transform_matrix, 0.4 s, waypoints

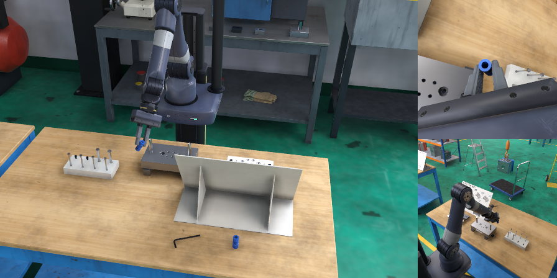R 557 -45 970, 62 -9 -78, 45 -78 44, 19. Base. Camera 1934 442 1969, -82 -13 -56, -17 99 2
matrix: 0.647 0.448 0.617 0.557 0.623 -0.777 -0.090 -0.045 0.439 0.442 -0.782 0.970; gripper: 0.019
base: 0.000 0.000 0.000

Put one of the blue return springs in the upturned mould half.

matrix: 0.715 0.146 0.683 0.498 0.152 -0.987 0.052 0.011 0.682 0.067 -0.728 0.960; gripper: 0.000
